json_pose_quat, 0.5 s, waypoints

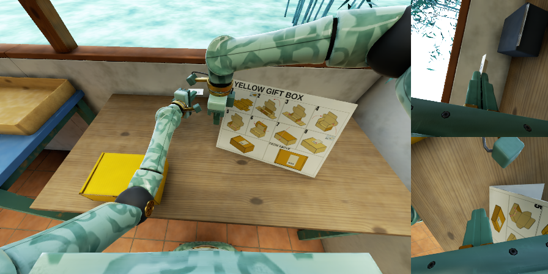R 502 -37 214, 0 1 -100, 98 -18 0, 0. L 712 53 169, 91 -39 -16, -17 0 -99, 0. Base. Head 0 52. Camera 145 0 580, 61 0 -79, 0 -100 0
{"right": {"position": [0.502, -0.037, 0.214], "rotation": [0.001, -0.769, -0.639, -0.003], "gripper": 0.000}, "left": {"position": [0.712, 0.053, 0.169], "rotation": [0.338, -0.438, 0.622, -0.554], "gripper": 0.000}, "base": [0.000, 0.000, 0.000], "head": [0.001, 0.908]}

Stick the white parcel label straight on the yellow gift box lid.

{"right": {"position": [0.501, -0.038, 0.214]}, "left": {"position": [0.711, 0.052, 0.169], "rotation": [0.338, -0.437, 0.622, -0.554]}, "base": [-0.063, 0.092, 0.062]}
